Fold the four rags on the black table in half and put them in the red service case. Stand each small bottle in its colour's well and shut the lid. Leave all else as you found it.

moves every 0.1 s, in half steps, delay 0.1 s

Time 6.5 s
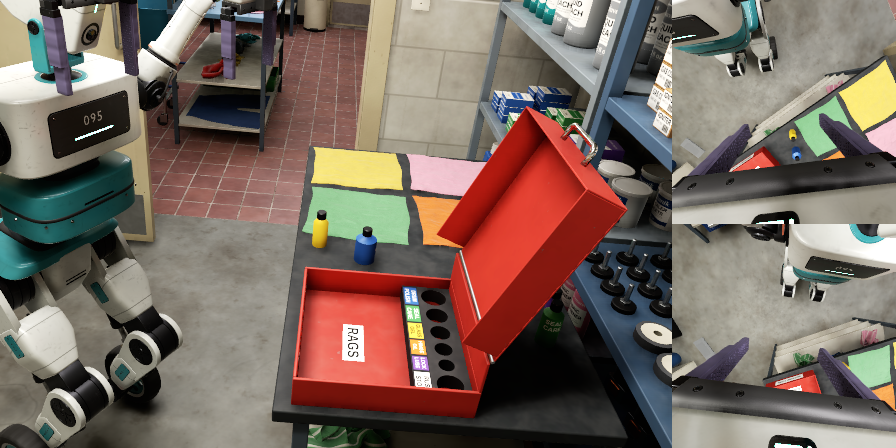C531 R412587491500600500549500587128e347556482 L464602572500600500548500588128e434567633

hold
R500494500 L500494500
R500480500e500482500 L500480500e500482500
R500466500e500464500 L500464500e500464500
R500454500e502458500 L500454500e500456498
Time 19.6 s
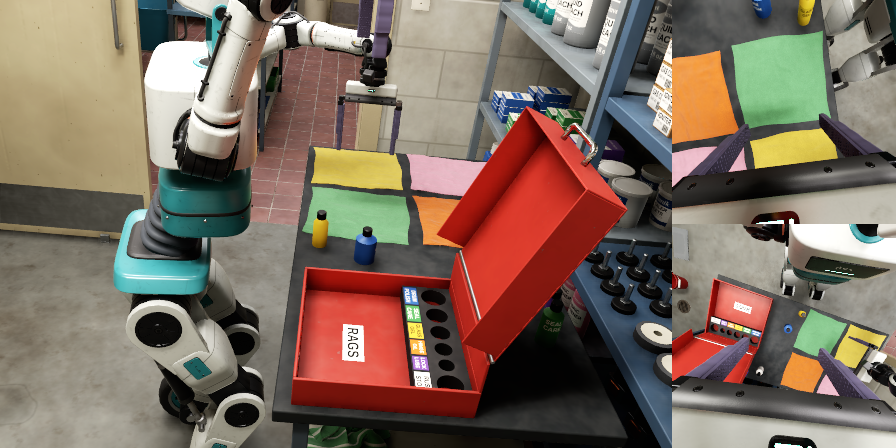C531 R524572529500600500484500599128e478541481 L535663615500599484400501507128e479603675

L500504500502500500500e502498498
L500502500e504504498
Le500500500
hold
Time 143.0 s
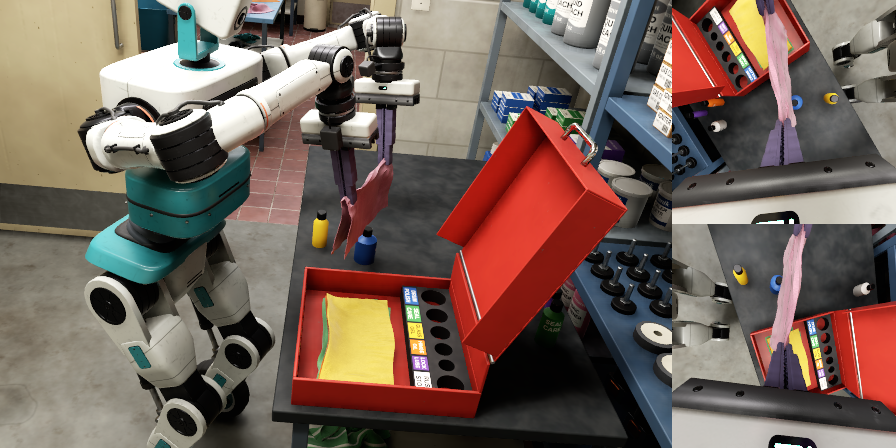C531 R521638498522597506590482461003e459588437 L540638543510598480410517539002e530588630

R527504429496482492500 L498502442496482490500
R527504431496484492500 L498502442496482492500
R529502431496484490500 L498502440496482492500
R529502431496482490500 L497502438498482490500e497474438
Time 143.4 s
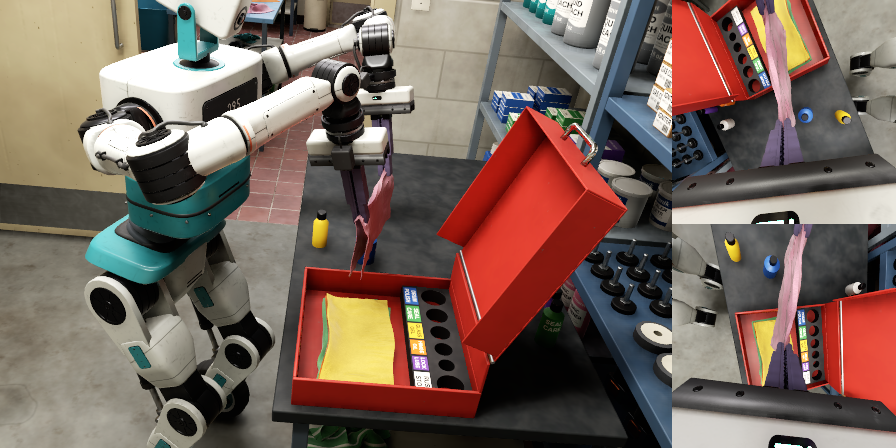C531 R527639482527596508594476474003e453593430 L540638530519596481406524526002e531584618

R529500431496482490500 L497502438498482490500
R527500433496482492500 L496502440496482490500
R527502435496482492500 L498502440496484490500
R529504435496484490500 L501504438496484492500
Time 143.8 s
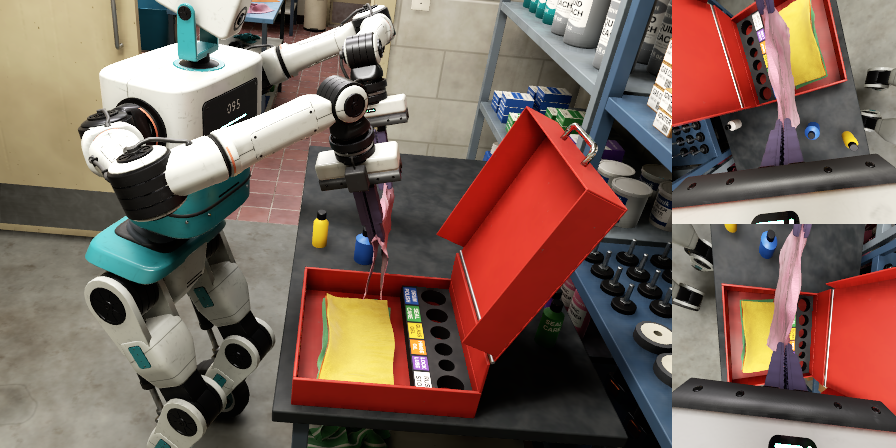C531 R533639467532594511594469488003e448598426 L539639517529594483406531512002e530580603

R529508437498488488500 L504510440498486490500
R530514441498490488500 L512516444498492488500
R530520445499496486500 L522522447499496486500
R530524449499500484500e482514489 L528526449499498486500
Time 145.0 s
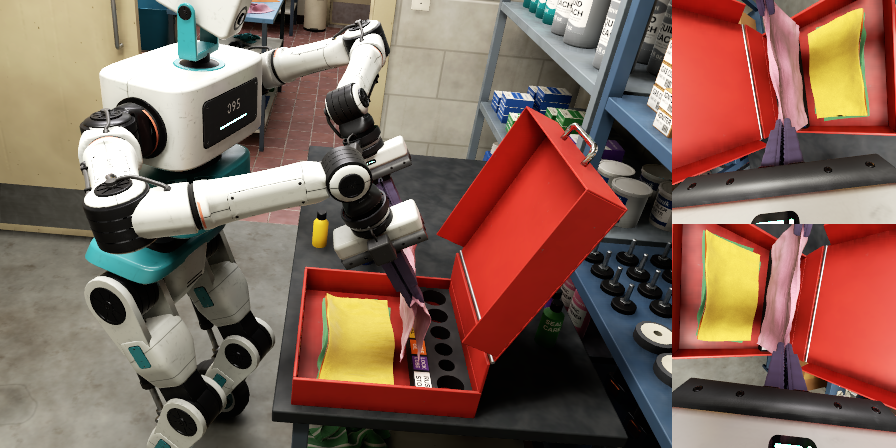C531 R547649440550586512586450499003e441607421 L548649490549585484414550501002e525583575

R500530500 L500530500
R498534500 L498532500
R494532500 L494532502
R490530500 L490530502
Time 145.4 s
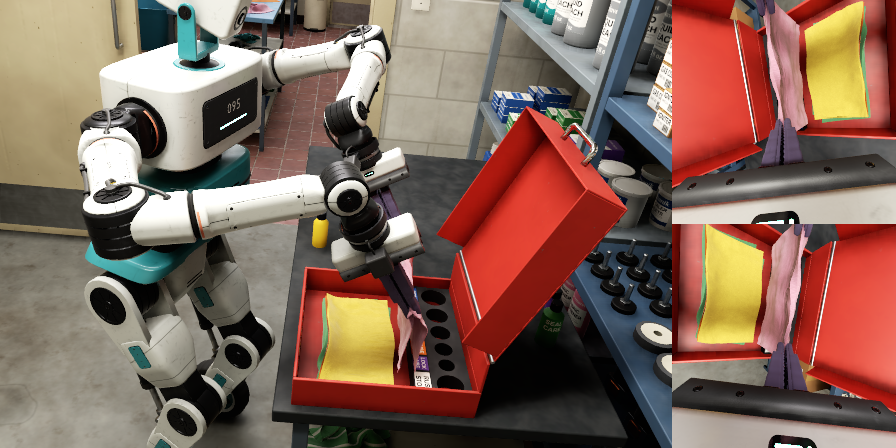C531 R547655440550586512586450499003e440610421 L548655490549585484414550502002e526586574

R488530500 L488530502
R486528499 L486530501
R482528501 L482530501
R480526499 L480526501
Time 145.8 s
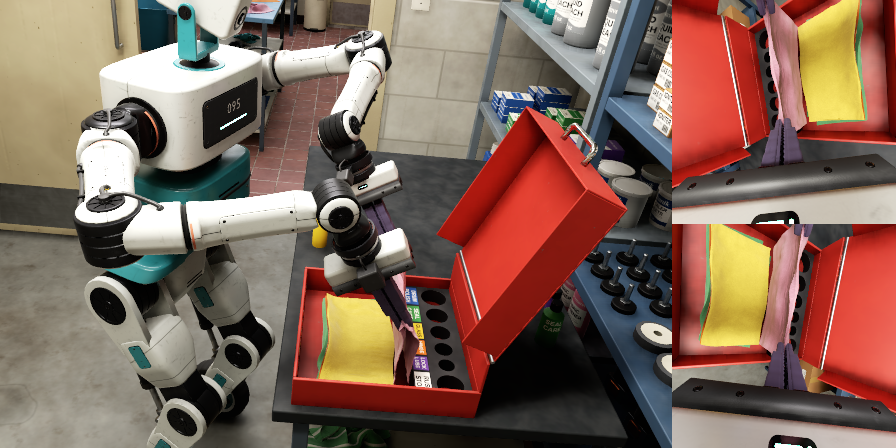C531 R544662441550586512586450499003e437613420 L545662490549585484414550502002e527588573

R478526499 L478524501
R476524501 L476524501
R476522501 L476522501
R474522499 L476522501
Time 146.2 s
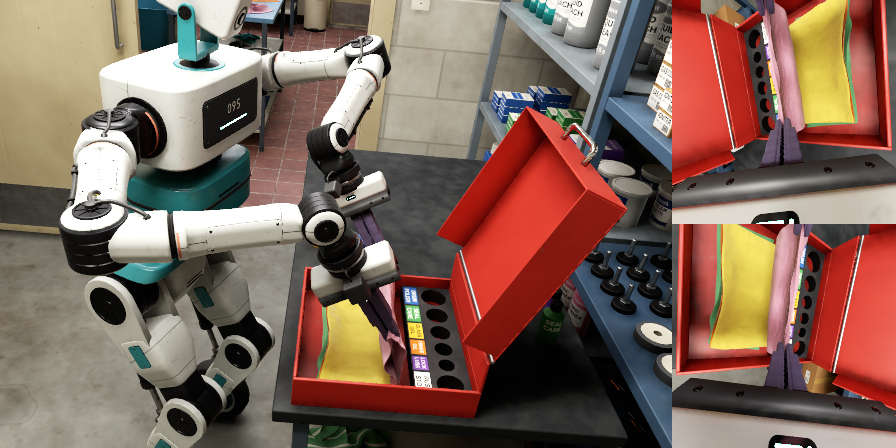C531 R540668441550586512586449499003e432615418 L540668490549585484414550502002e527590571

R474522499 L474522501
R476522499 L474522501
R476522501 L474522501e493502486
R476522501 L476522501
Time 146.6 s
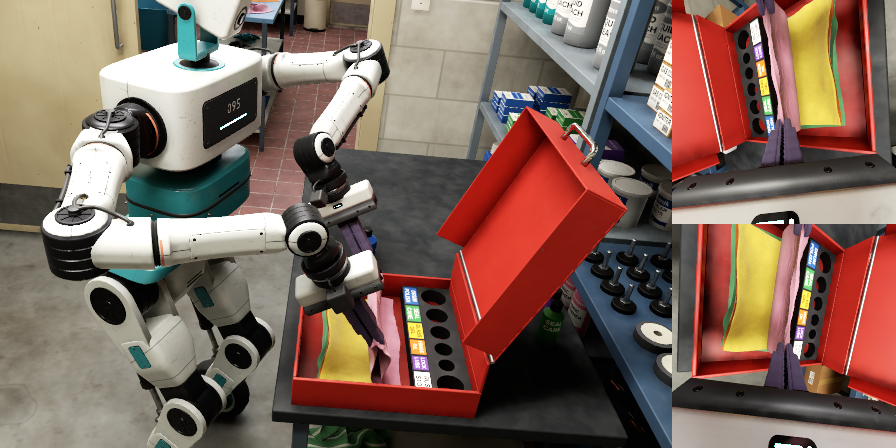C531 R534673441550586512586450499003e426616417 L535673491549585484414550501002e526592569

R474522499 L476522501
R474522501 L476522501
R476522501 L474522501
R476522499 L474522501
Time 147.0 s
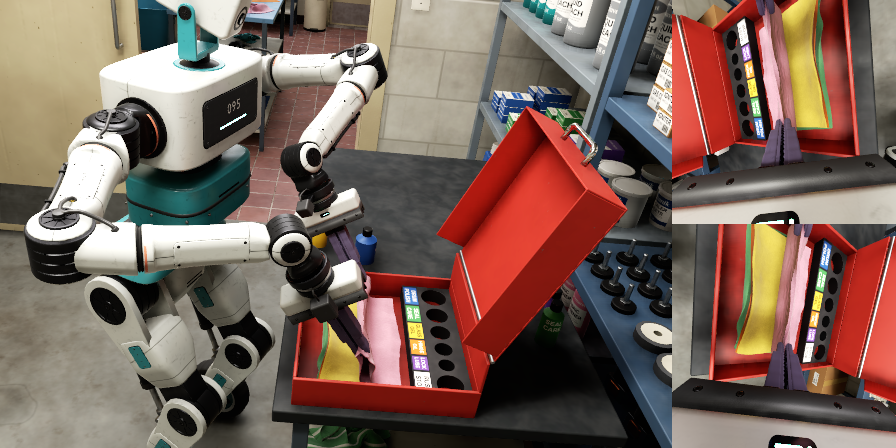C531 R528678441550586512586449499003e421618417 L529678491549585484414550502002e525593566

R474522501 L476522501
R474522501 L476522501
R476522499 L476522501
R476522501 L476522501
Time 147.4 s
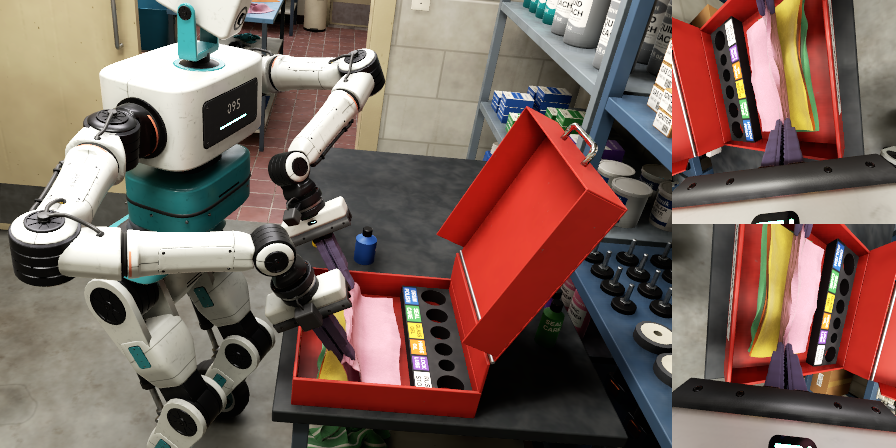C531 R523683441550586512586450499003e416619416 L524683491549585484414550502002e523596563

R478520501 L478520501
R482516501 L480516501
R486514499 L486512501
R490510500 L490510502
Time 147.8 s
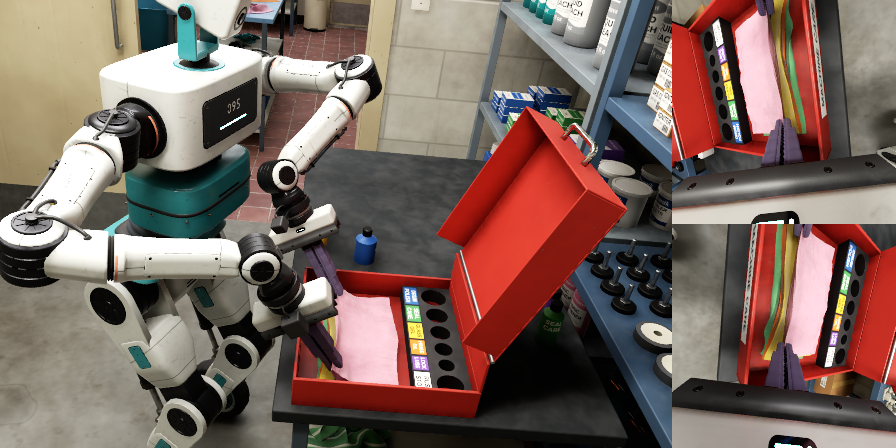C531 R518687441550586512586449499003e411620416 L519687491549585484414550502002e522598560

R494504500
hold
L500500500
hold
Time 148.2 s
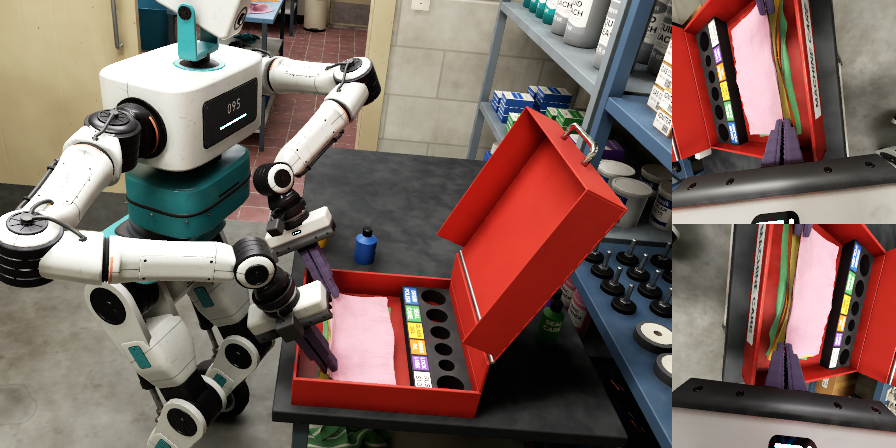C531 R516688441550586512586450499003e410620416 L517688491549585484414550502002e522599559

hold
R500500500502500500520 L500500500500500500520
hold
hold
hold
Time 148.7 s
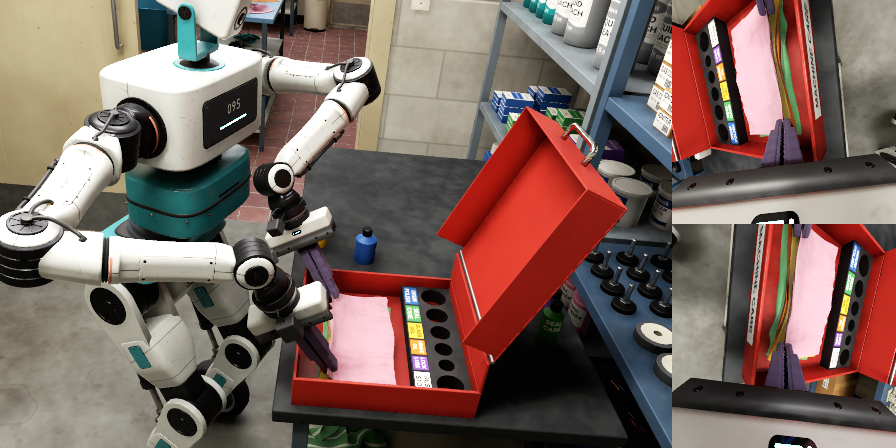C531 R516688441550586513586450498006e410620416 L517688491549585484414550502003e522599559

hold
hold
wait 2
R496492500 L494488500
R492484500 L488476502
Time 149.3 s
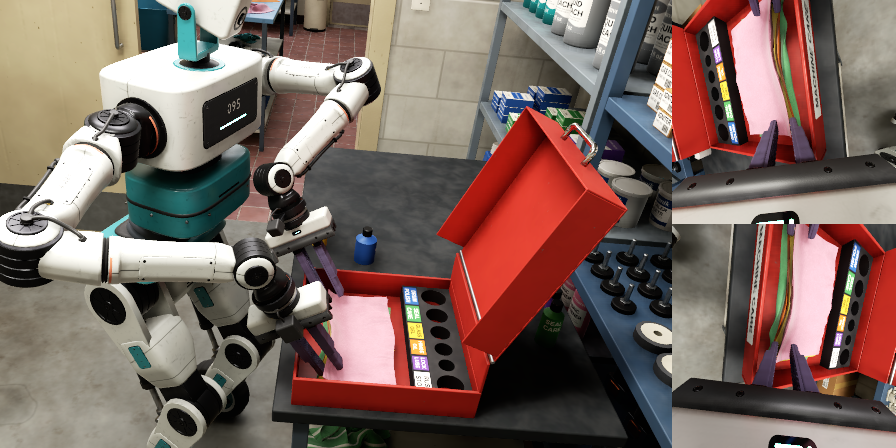C531 R516688441550586513586450498023e410620416 L517688491549585484414550502022e522599559

R488474502 L482462503500500502500
R484466503 L482448505
R486458505500500504500 L486438511502498506500
R488452507500500506500 L491436518500496510500
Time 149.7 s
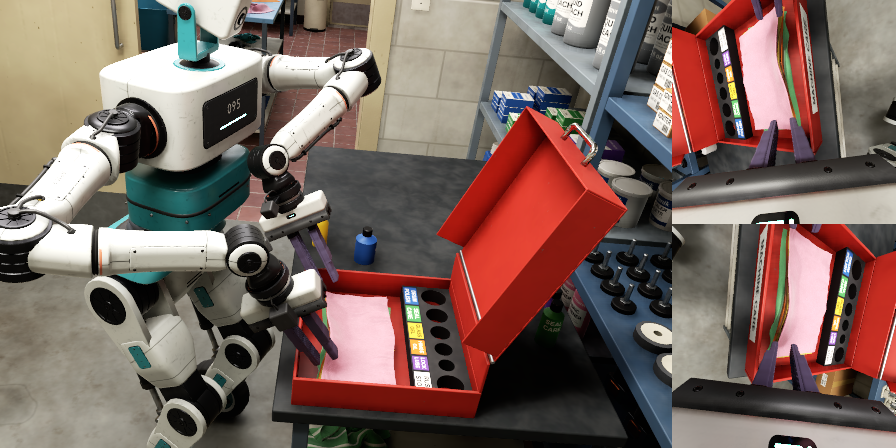C531 R513682441550586513587450498023e407618417 L513678492548586484413549501022e521594560

R492450512500500506500 L503452522496490512500
R494456512502502506500e512484498 L509472524494484512500
R498468508504506508500e516484497 L513484527494478512500
R498480504506510508500 L513490527492476512500
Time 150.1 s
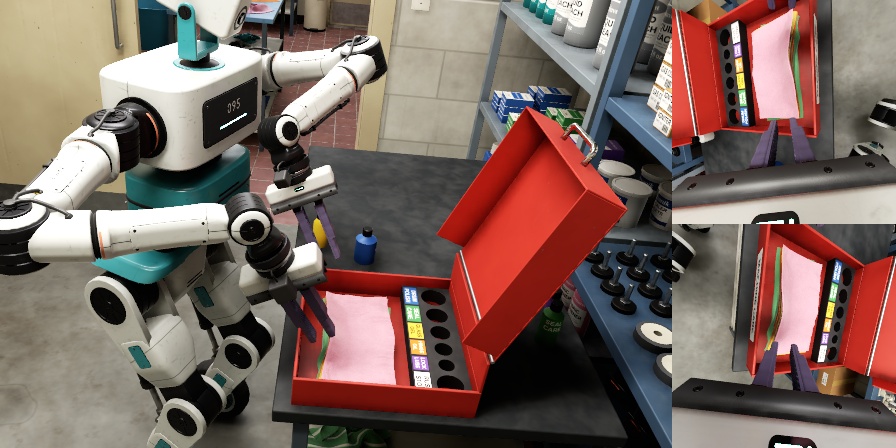C531 R512671444546588513589454497023e407615416 L514669497542590485409541491022e525589568

R498488504506514508500 L515492527491476514500
R498490504508516508500 L515488525491478514500
R498492502508516508500 L515488527491478514500
R496494502508516508500 L515490527492476512500
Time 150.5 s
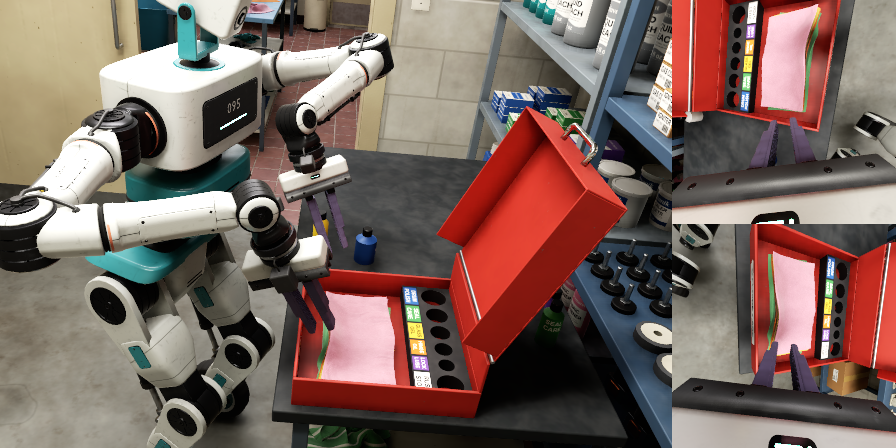C531 R511668444541590513591461485023e410614416 L517666503535593485409530472022e529590576

R498494502508514508500 L513490525492476512500
R498494502508514508500 L513490525491476514500
R498492504508516506500 L515490527491476514500
R498492504508516506500 L515490527492478512500e508498542
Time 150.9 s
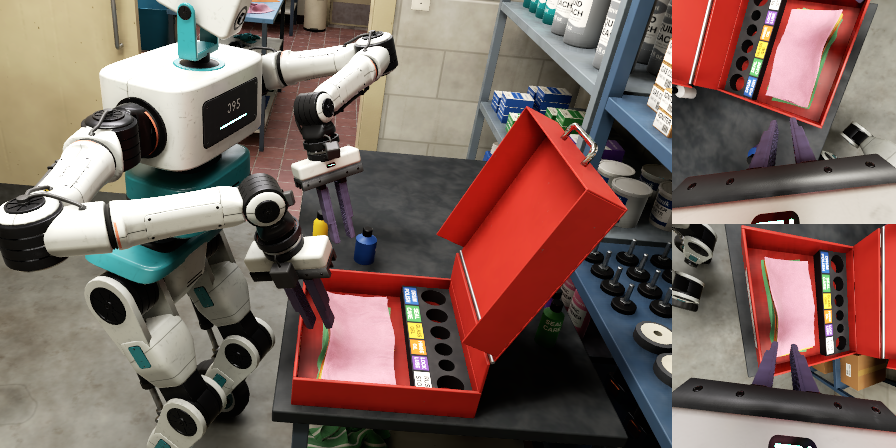C531 R510667445537592514590468472023e413613416 L521664509528595484413519454022e532590586

R496492502508516508500 L513488525492478512500
R496492502508516508500 L515488525491476514500
R498494504508514508500 L515490525492476512500
R498494504508514508500 L513492527492476510500
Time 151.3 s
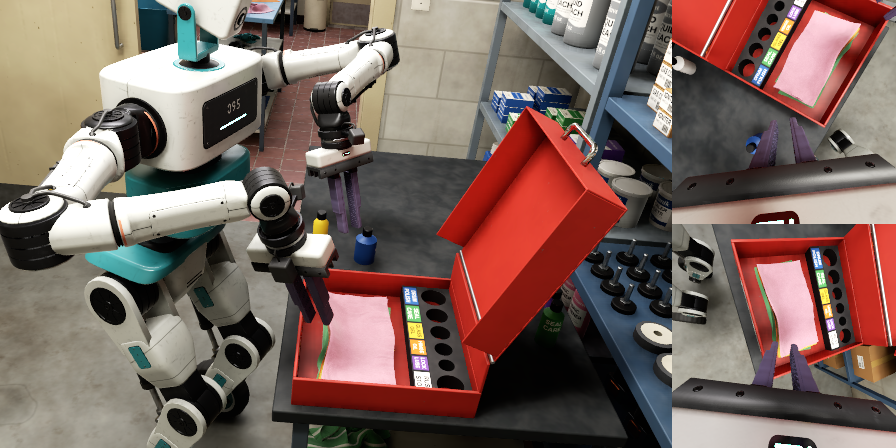C531 R510665446534593515588475459023e415613416 L524661514522596482422507438022e534591596

R498492502508516508500 L513496531494476506500
R496492502506516508500 L515502535494474502500
R498494504506516508500 L514506537496474498500
R498494504508516508500 L512508539498474496500
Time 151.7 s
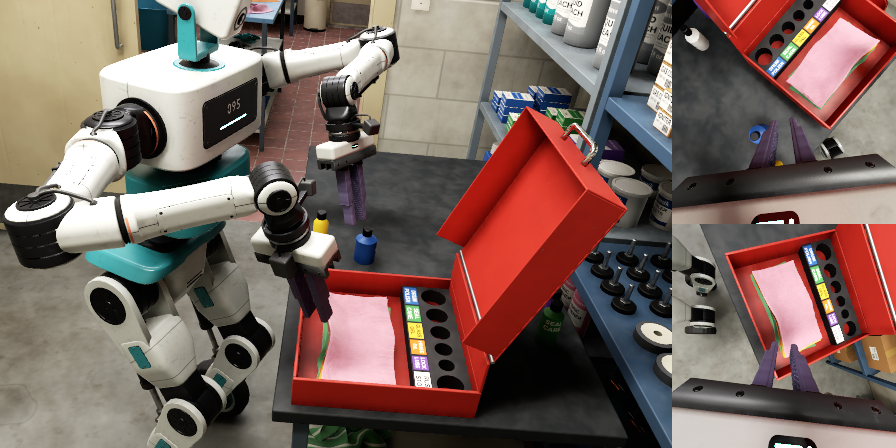C531 R509664446529594516583483447023e417612416 L527661521523596481435500424022e535592605

R498492502508516506500 L512510541498472494500
R496492502508514506500 L512508541496472494500
R498492504508514508500 L512508541496472494500
R498492504508516508500 L512510541498474494500
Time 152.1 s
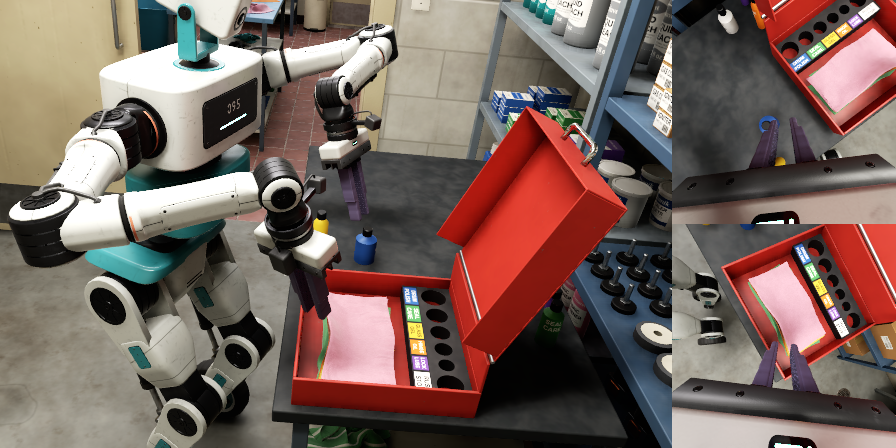C531 R508662447526595519577491437023e419611416 L530663530530594484453500412022e535592611

R498494504508514506500 L510508536498476496500e495494516
R498494502506512506500 L509506530498478496500
R498496500504508504500 L507506524500484496500
R500498502502506502500 L505504516500490498500
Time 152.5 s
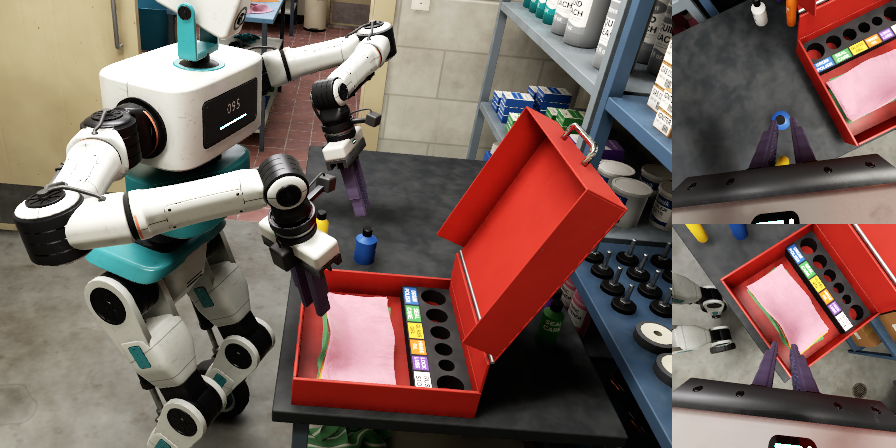C531 R508660448523595521571498429023e420611417 L532665538536593488469500405022e534591615

R500498502502504502500
L500500502500498500500
hold
L500500500
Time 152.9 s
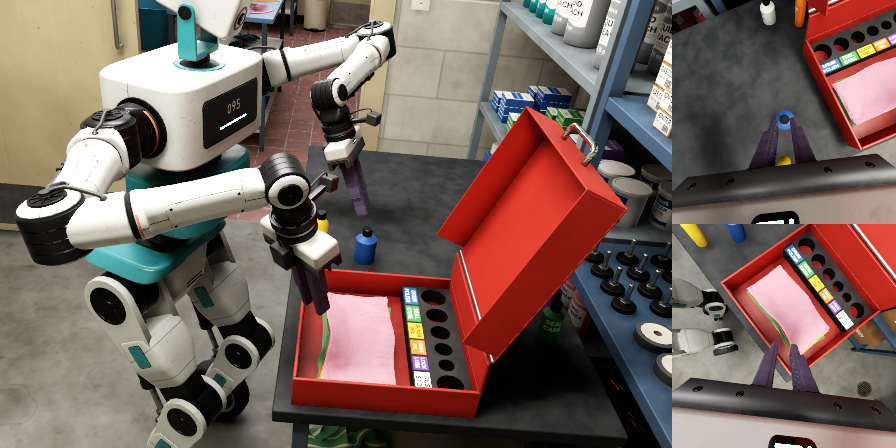C531 R508660448522595521569500428023e421611417 L532665540537592490473500404022e534591616

L500502500500500500516
L502506500
L502512500
L504518500
L504524500
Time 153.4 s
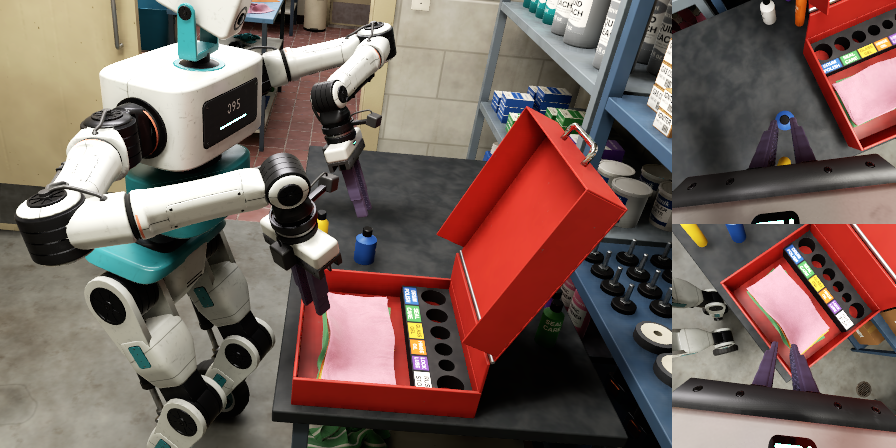C531 R508660448522595521569500428023e421611417 L533666540537592490473500404022e534592616

L504526500
L504526498
L506524498
L508524498
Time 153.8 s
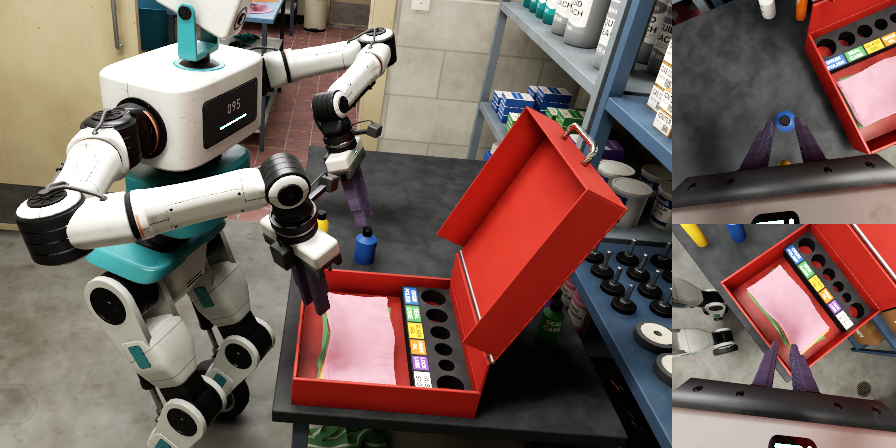C531 R508660448522595521569500428023e421611417 L533672539537592490473500404038e535595615

L508524498
L508524498
L508518498
L506512498
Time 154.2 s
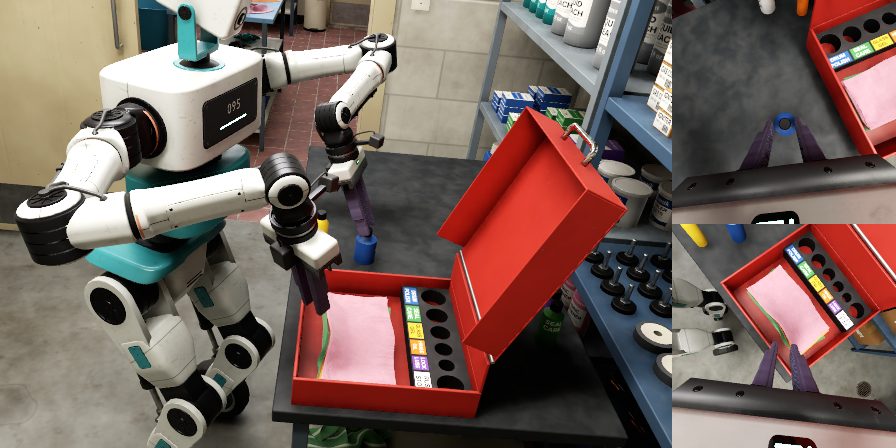C531 R508660448522595521569500428023e421611417 L535677539537592490473500404038e536598615

L502506498
hold
L500500500
hold
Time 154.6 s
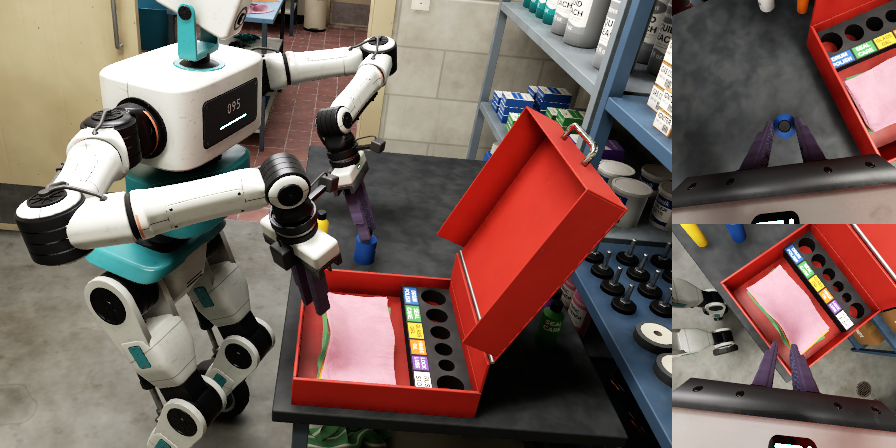C531 R508660448522595521569500428023e421611417 L536679539537592490473500404038e537600614

L500500500500500500494
hold
hold
L500500500500500500494
hold
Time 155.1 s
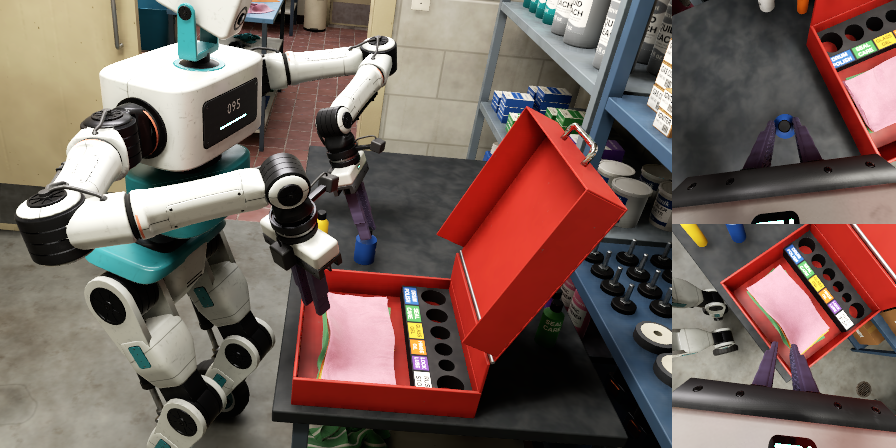C531 R508660448522595521569500428023e421611417 L536679539537592490473500404026e537600614

L500500500500500500494
hold
L500500500500500500494
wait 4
L500490500
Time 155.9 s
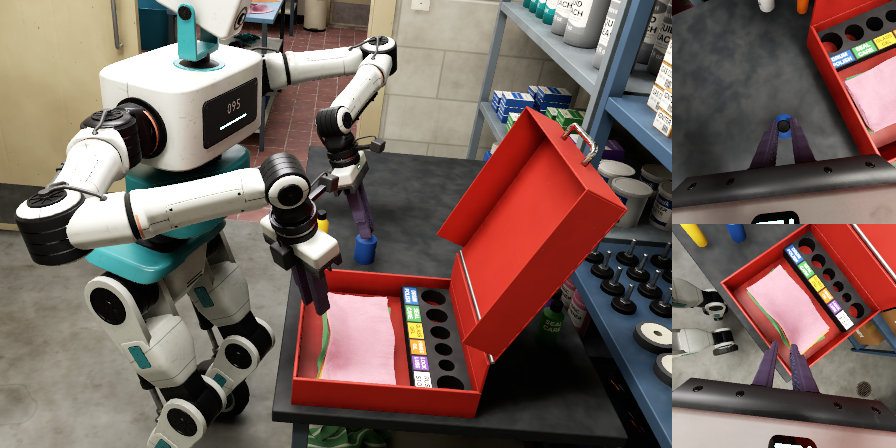C531 R508660448522595521569500428023e421611417 L536679539537592490473500404021e537600614

L500478500e496482504
L500464500e494474506
L500454500
L502448494
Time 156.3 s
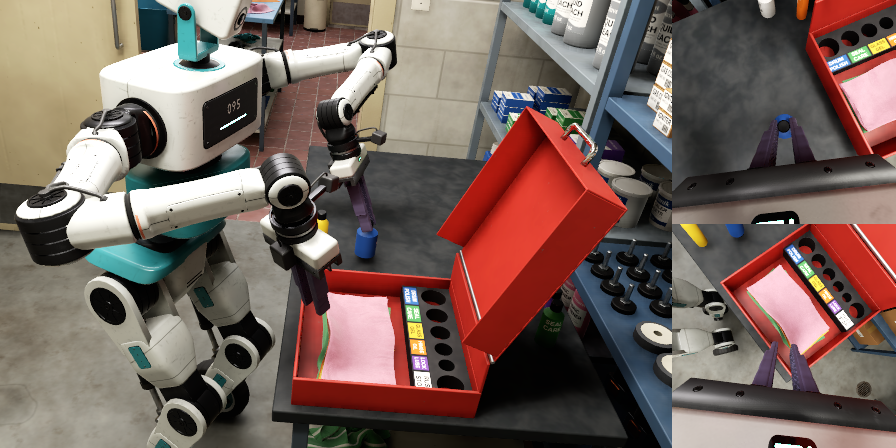C531 R508660448522595521569500428023e421611417 L536673539537592489473500404021e536596615

L507450484
L513464467500496500500
L522478451
L524486443500496498500
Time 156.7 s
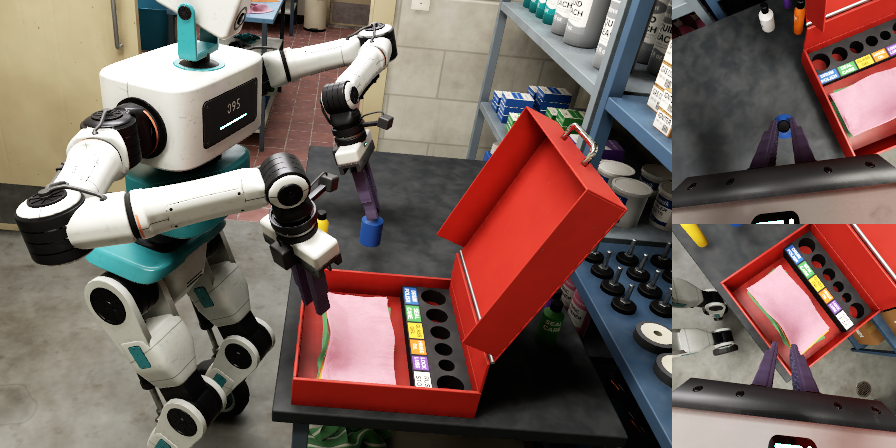C531 R508660448522595521569500428023e421611417 L538664533537593490474500403021e535592613

L524486443500494498500
L522484443500494500500
L524486441498494500500
L524488441498494498500
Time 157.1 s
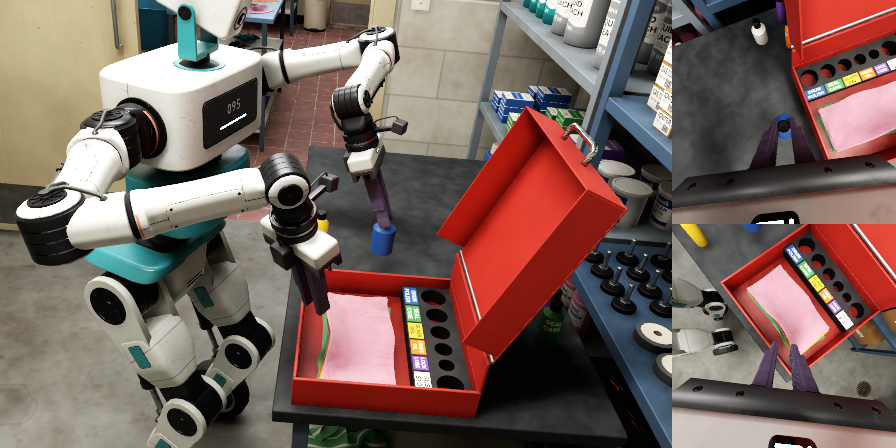C531 R508660448522595521569500428023e421611417 L544661521537593493478501402021e535591600

L522488441498496498500
L522494441498494500500e488496443
L522500441500492500500
L522500441500492498500
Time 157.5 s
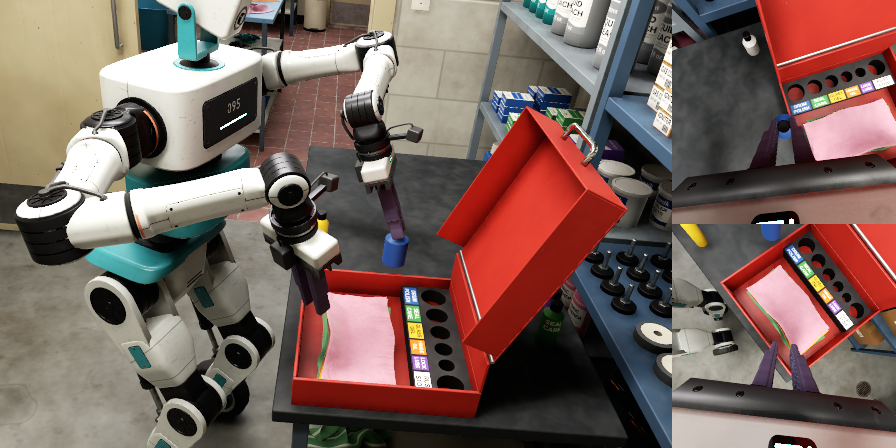C531 R508660448523595521569500428023e421610417 L549659507537593494483501401021e533591588

L524502443498492498500
L534504457498494498500
R500500500 L545506472498496500500
L555510484498498500500
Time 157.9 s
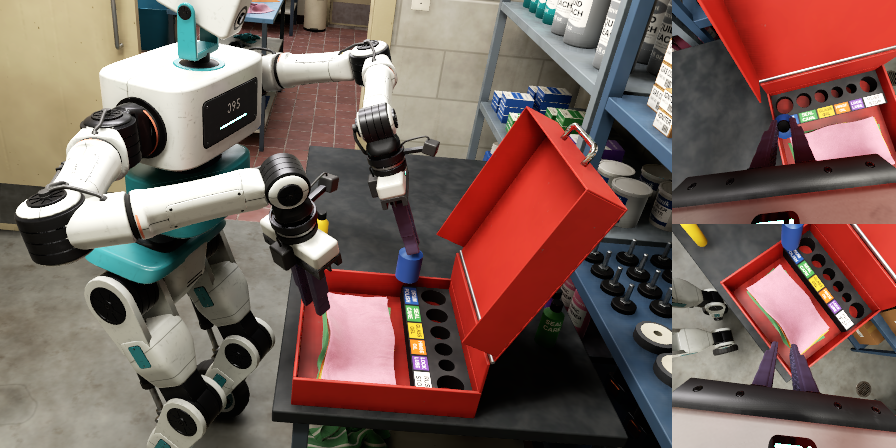C531 R508660448522595521569500428023e421610417 L555660497538592496489501401021e529593575

L558512494
L550516498
L536520499
L522522501
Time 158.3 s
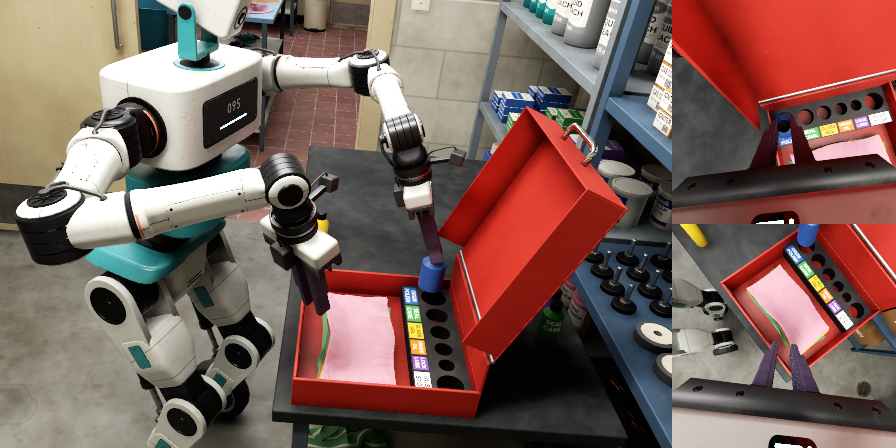C531 R508660448522595521569500428023e421610417 L567664495538592496489500401021e529597572

L510520500
L504510500
hold
hold
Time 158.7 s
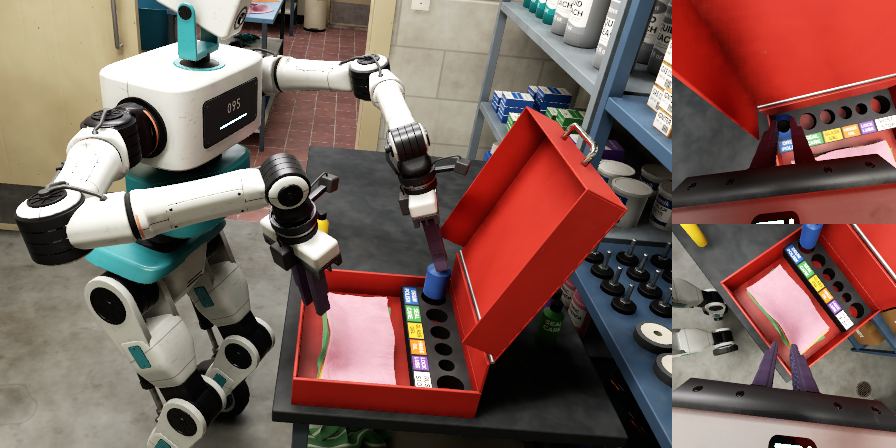C531 R508660448522595521569500428023e421610417 L569667495538592496489500401021e530599572

hold
L500502500
L500506500
L500510500
L498512500
L498512500
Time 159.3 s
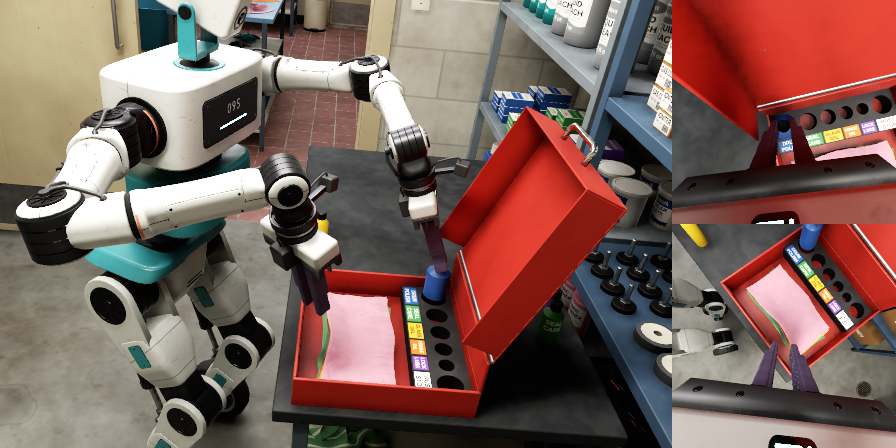C531 R508660448522595521569500428023e421610417 L569668495538592496489500401021e530600572

L500512500
L502510500
L500506500
L500502500
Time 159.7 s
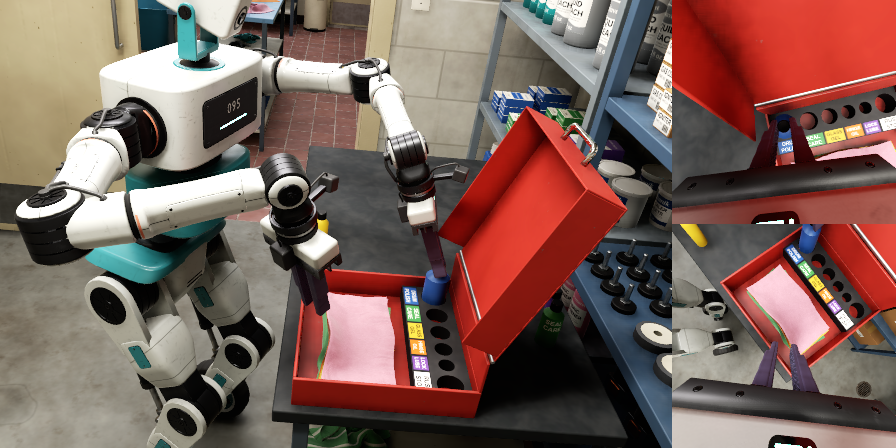C531 R508660448522595521569500428023e421610417 L569671495538592496489500401021e530602571

hold
hold
hold
L500504500
L500508500
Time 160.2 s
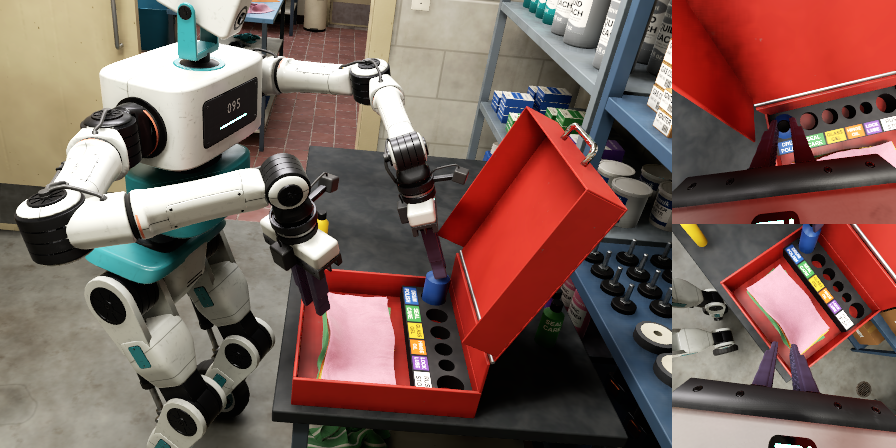C531 R508660448522595521569500428023e421610417 L569672495538592496489500401021e530602571

L500514500
L498516500
L498518500
L500518500
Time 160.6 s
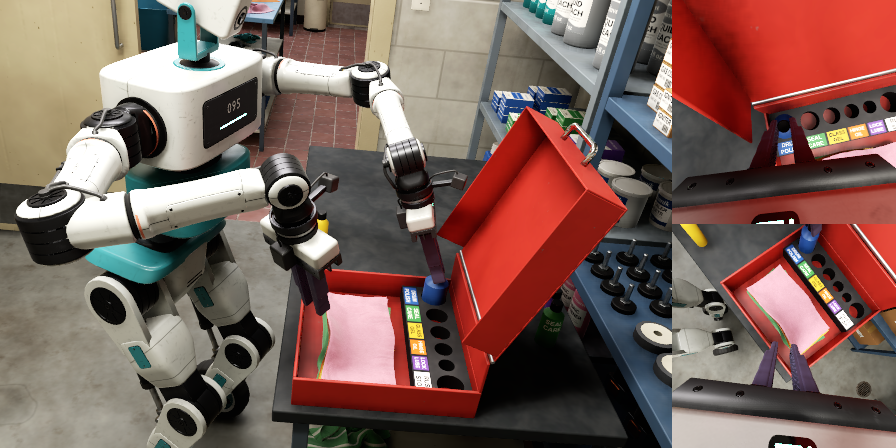C531 R508660448522595521569500428023e421610417 L569675495538592496489500401021e530603571

L500514500
L500510500
hold
hold
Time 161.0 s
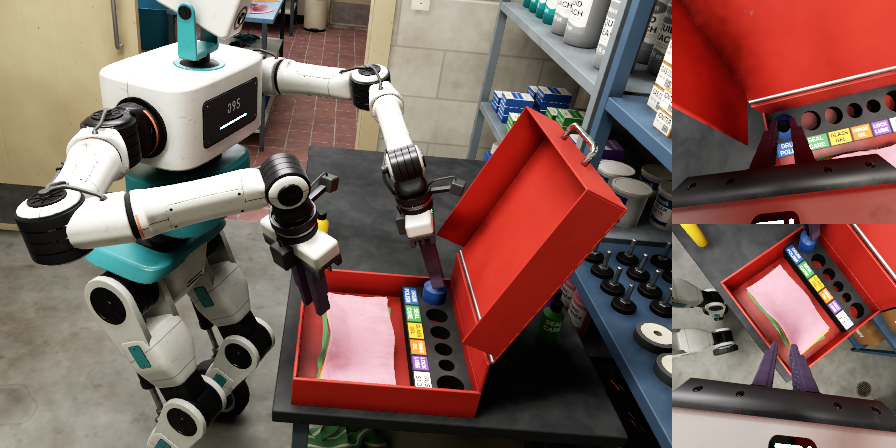C531 R508660448522595521569500428023e421610417 L569678495538592496489500401021e530605571

L500504500500500500511
hold
hold
hold
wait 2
